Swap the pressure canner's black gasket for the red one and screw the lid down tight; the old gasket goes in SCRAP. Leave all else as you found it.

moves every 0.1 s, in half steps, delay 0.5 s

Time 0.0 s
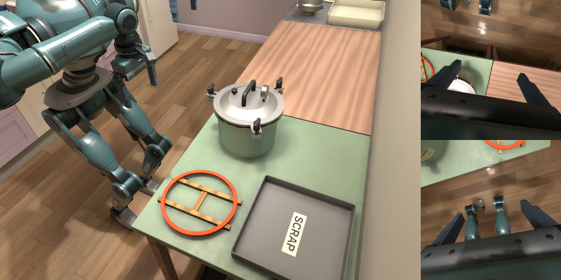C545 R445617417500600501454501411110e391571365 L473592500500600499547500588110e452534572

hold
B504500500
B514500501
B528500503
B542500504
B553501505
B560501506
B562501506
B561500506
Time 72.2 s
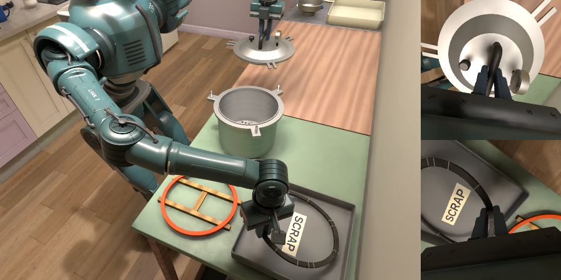C545 R525670333500600500405500468012e453597348 L545617502500600500590500457014e509577567

R498522500
hold
hold
R500500500
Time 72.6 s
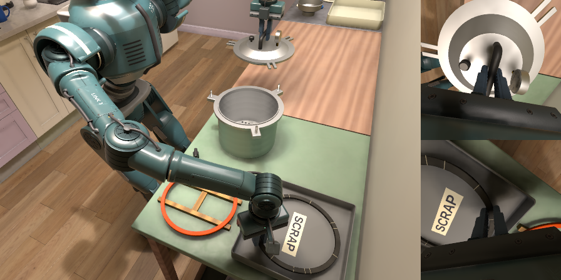C545 R524678333500600500405500469012e454601349 L545618502500600500590500457014e509577567

hold
R498500500500500500510
R498500500500500500508
hold
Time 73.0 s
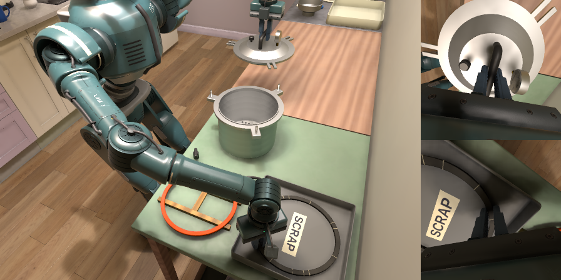C545 R524681333500600500405500469012e454603350 L545618502500600500590500457014e509577567

hold
R500498500
R500486500
R500468500
R498442500
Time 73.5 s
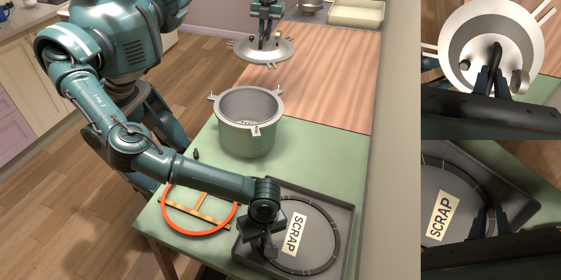C545 R524681333500600500405500469020e454603350 L545618502500600500590500457014e509577567

R492424502500496500500
R466432506500484500500e454454458
R435454513500472500500
R413480516502464502500
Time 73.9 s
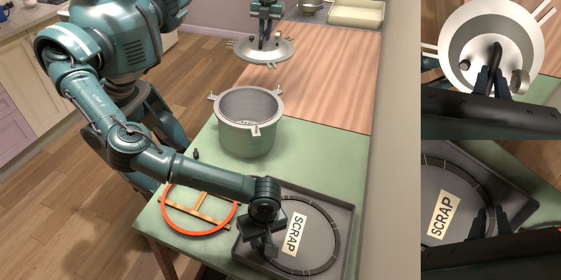C545 R524678333500600500405500469020e453601349 L545618502500600500590500457014e509577567

R405494517502458502503
R401504519500456502500
R401504521500456500500
R401504521502456500500
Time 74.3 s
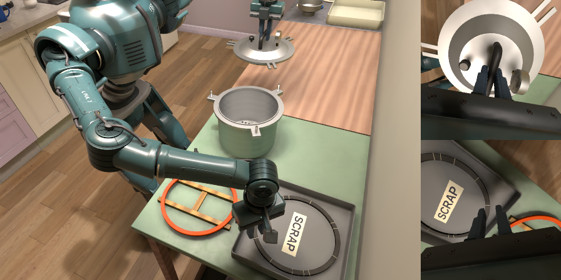C545 R517665335500600499409500459020e443592341 L545618502500600500590500457014e509578566

R401504519502458500500
R405506519502460502500
R415504518500462502500e426492496
R435504513500472502500e446490499
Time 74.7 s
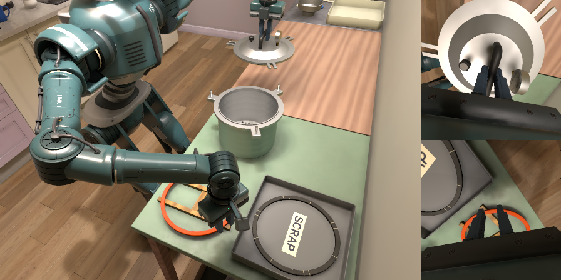C545 R497664339500600499426499433023e424590333 L545618502500600500590500457014e509578566

R458502508500482500500
R482502503
hold
R500500500502500502500
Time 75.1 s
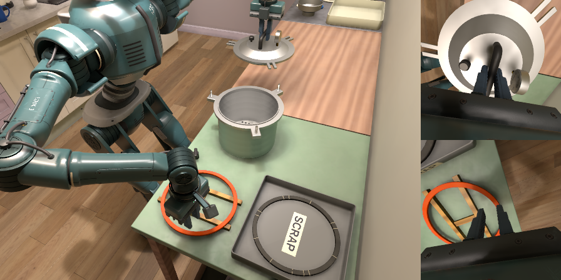C545 R477665343500600500449500414023e405589331 L545617502500600500590500457014e509577567

hold
R500500500500500500500
hold
R498502500
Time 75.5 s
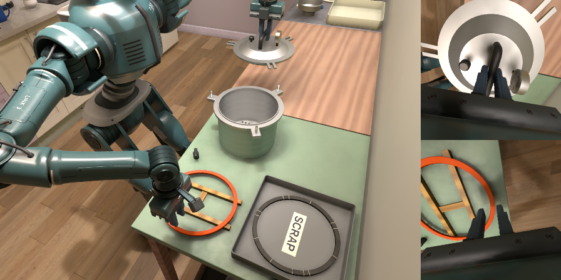C545 R471665344500600500457500410023e400588331 L545618502500600500590500457014e509577567

R498512498
R500526496
R500546494
R500560494
R500552496
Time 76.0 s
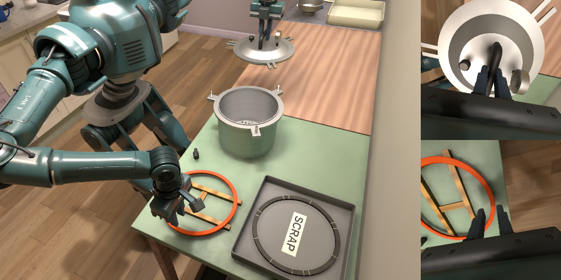C545 R471665344500600500457500410023e400589331 L545618502500600500590500457014e509577567

R500534498
R500518500
R500506500
hold
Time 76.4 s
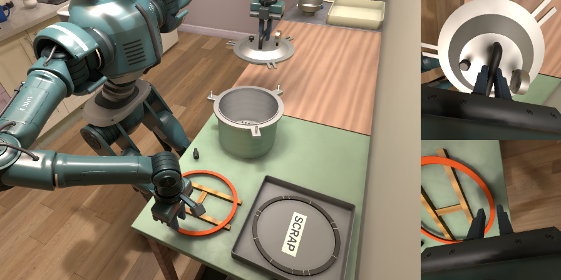C545 R471672343500600500457500410023e403591331 L545618502500600500590500457014e509577567

R500498500500500500477
hold
R500500500
hold
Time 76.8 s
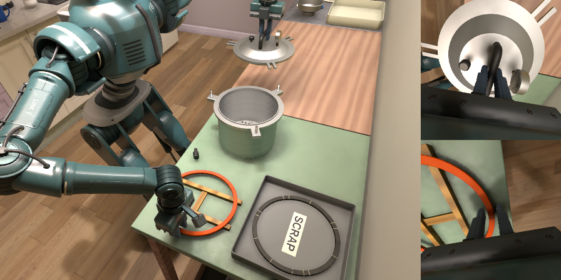C545 R472679343500600500457500410023e404593331 L545617502500600500590500457014e509577567

hold
hold
hold
hold
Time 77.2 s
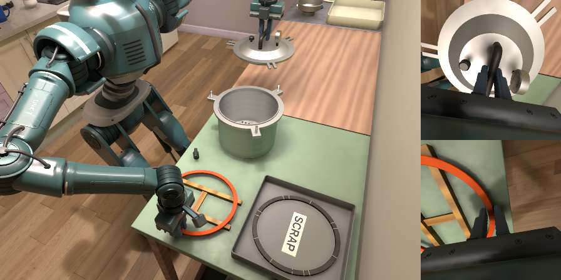C545 R472679343500600500457500410013e404593331 L545618502500600500590500457014e509577567

hold
R498502498
hold
R498500500
hold
R500498500
R500488500
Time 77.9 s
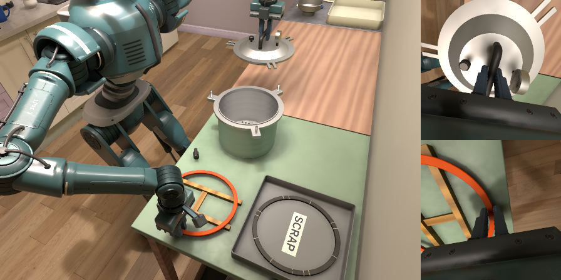C545 R472679343500600500457500410012e404593331 L545618502500600500590500457014e509577567

R500478500
R500472500
R498472500
R498482500
hold
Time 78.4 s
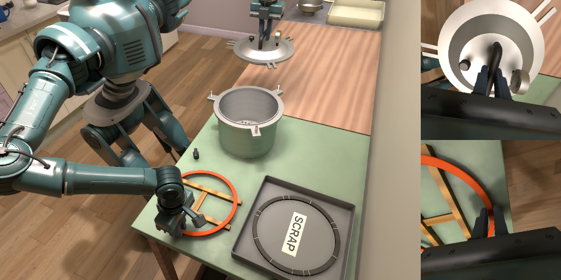C545 R472679343500600500457500410012e404593331 L545618502500600500590500457014e509577567

hold
hold
R500488500
R500472500
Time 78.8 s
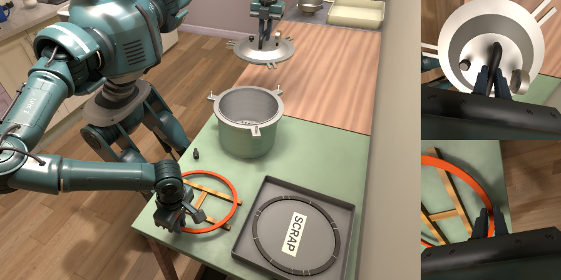C545 R472673343500600500457500410012e402591331 L545618502500600500590500457014e509577567

R500446500
R498424500
R500408502
R500404502
R498402500
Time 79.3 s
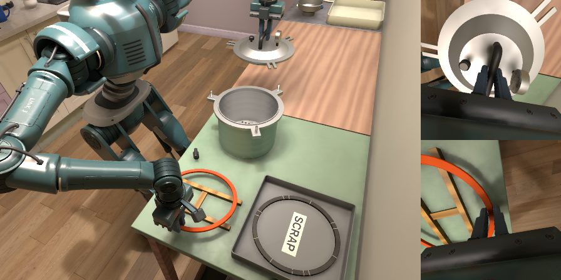C545 R472671343500600500457500410012e402590331 L545618502500600500590500457014e509577567

R498404502e494472502 Le500500500
R503406514500502500500
R508414530500508500500
R517440555500516500500
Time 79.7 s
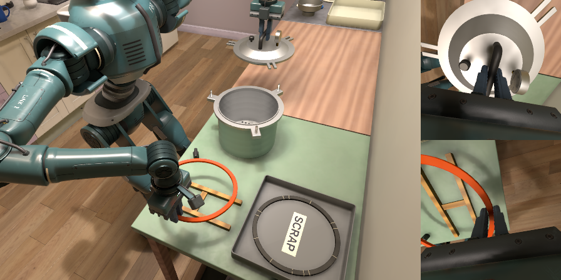C545 R472655343500600500457500410012e398586331 L545618502500600500590500457014e509577567

R524466577502520500500
R529488590502522500500
R529498592500524498500
R529502592500526498500e570486508
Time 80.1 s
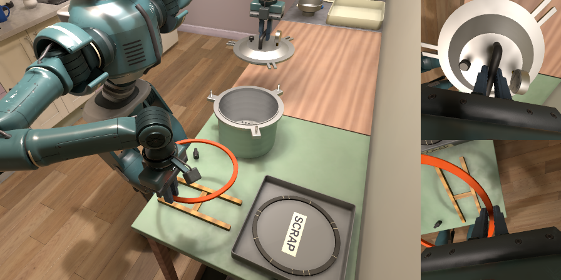C545 R472634345500600499455500410012e399581331 L545618502500600500590500457014e509577567

R529502594502526498500e573484512
R529502594502526500500e577484516
R529502594502524500500e581484522
R529502592502524498500
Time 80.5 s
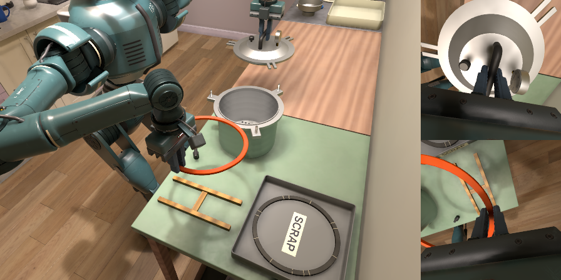C545 R478628361499600499442499418012e411579331 L545618502500600500590500457014e509577567

R529502592500526498500
R529502594500526498500
R529502594502524498500
R529502594502524498500
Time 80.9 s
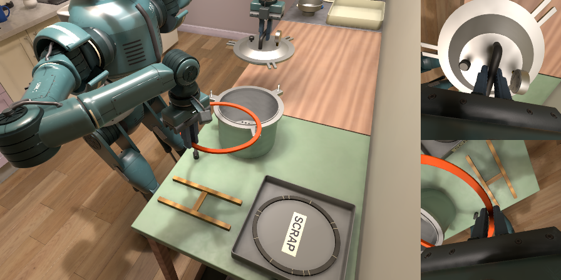C545 R484628381499600499428499431012e428575335 L545618502500600500590500457014e509577567

R529502592502526500500
R527502588502524500500
R524502577500520498500e555488557
R517500557500516498500
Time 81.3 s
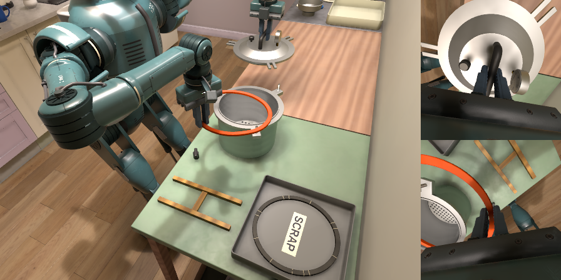C545 R491629404500600499415500447012e447573344 L545618502500600500590500457014e509577567

R510498537500510498500
R505498516
R502500504
hold
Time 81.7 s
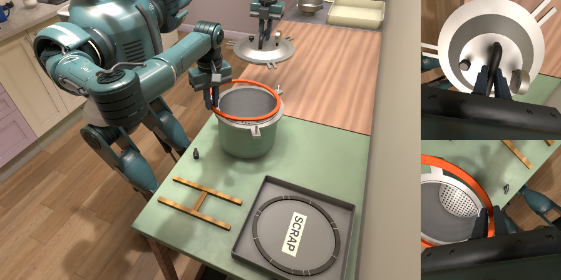C545 R497630421499600500408499461012e462571357 L545618502500600500590500457014e509577567

hold
R502510500
R504524500
R504536500
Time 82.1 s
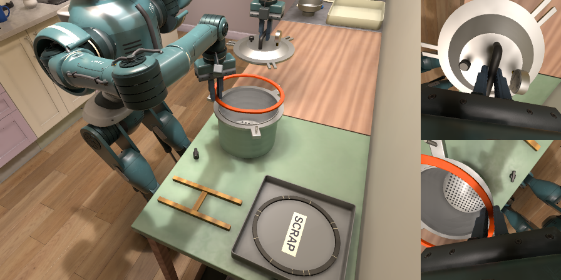C545 R499630428500600499406500467012e465571361 L545618502500600500590500457014e509577567

R504538500
R502532500
R500522500
R498516500
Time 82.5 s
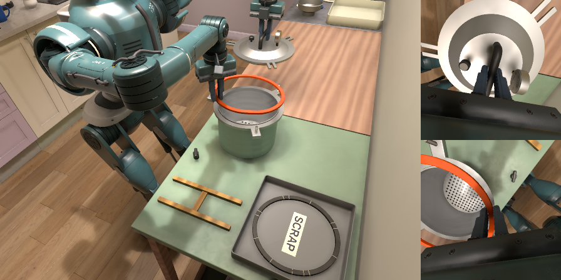C545 R499632428500600500406500467012e465572361 L545618502500600500590500457014e509577567

R498514500
R496512498
R494510498
R496510498
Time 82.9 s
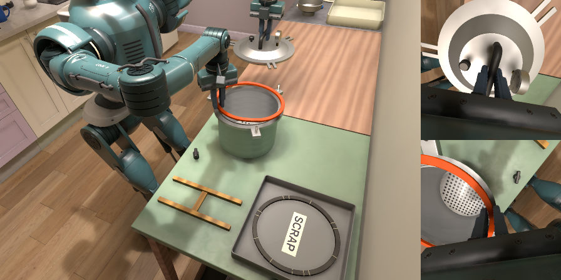C545 R500639428500600500406500467012e466576361 L545618502500600500590500457014e509577567

R498510500
hold
hold
hold
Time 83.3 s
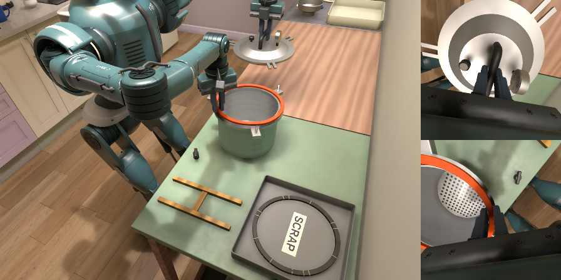C545 R499642427500600500406500467012e466577361 L545618502500600500590500457014e509577567

R498500500500500500510
R498500500500500500506
hold
hold
